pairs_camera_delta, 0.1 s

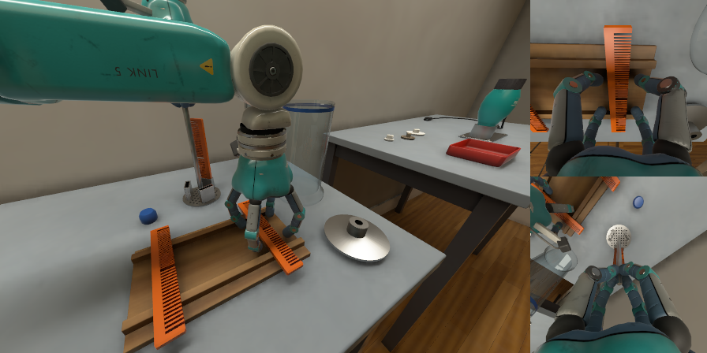R -142 -134 308, -1 88 47, -50 -41 76, 4, tips 0 -7 123, 8 0 123, 0 10 123, -9 0 123. L -2 80 286, 1 88 47, 26 -46 85, 60, tips 0 37 123, 37 0 123, 0 -37 123, -37 0 123. Base. Head -18 28. Camera 232, 0 -88 -47

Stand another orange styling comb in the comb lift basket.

R: position x=+1 y=+3 z=+1 rotation rx=-0.1 ry=-0.1 rz=-0.2 grip=-4 thumb thumb_x=+0 thumb_y=+16 thumb_z=-10 index index_x=-22 index_y=+2 index_z=-15 middle middle_x=-2 middle_y=-25 middle_z=-18 ring ring_x=+23 ring_y=+2 ring_z=-16 | L: position x=+0 y=+0 z=+0 grip=-1 index index_x=+0 index_y=+0 index_z=+0 middle middle_x=+0 middle_y=+0 middle_z=+0 ring ring_x=+0 ring_y=+0 ring_z=+0 | base forward=+0 left=+0 turn_left=+0.0
